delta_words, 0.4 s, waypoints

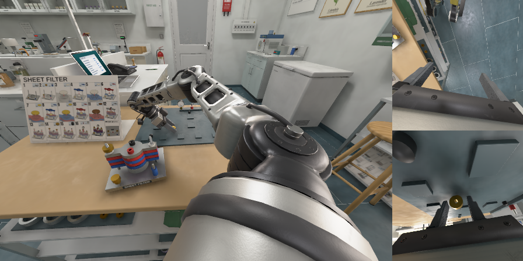R -118 382 550, 61 77 18, -29 0 96, 44. L -429 40 -113, 0 100 0, -47 0 -88, 110. Base. Head -62 36. Camera 1211, 0 59 81, 100 0 0

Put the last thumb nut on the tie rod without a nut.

R right 1 down 1 tipaway 0 L up 1 away 1 cw 1 B500500500
